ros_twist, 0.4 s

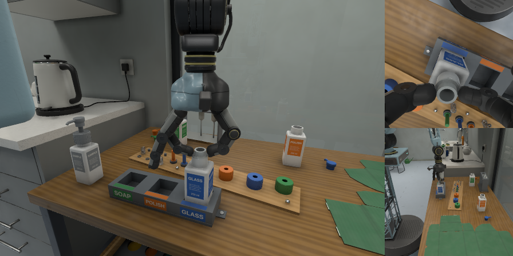R 493 -76 150, 1 0 -100, -34 94 0, 27, tips 0 -28 158, 30 95 176, 0 22 160, -30 95 177. Base. Camera 130 -193 339, 89 33 -32, 35 -94 0

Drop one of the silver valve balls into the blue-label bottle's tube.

twist: {linear: {x: 0.001, y: -0.005, z: 0.048}, angular: {x: 0.00, y: 0.00, z: 0.00}}
gripper: {position: 0.038}
thumb: {thumb_x: 0.000, thumb_y: -0.005, thumb_z: 0.000}
index: {index_x: 0.000, index_y: 0.044, index_z: -0.024}
middle: {middle_x: 0.000, middle_y: 0.019, middle_z: -0.001}
ring: {ring_x: 0.000, ring_y: 0.045, ring_z: -0.025}
cmd_vel: {linear: {x: 0.000, y: 0.000}, angular: {z: 0.000}}
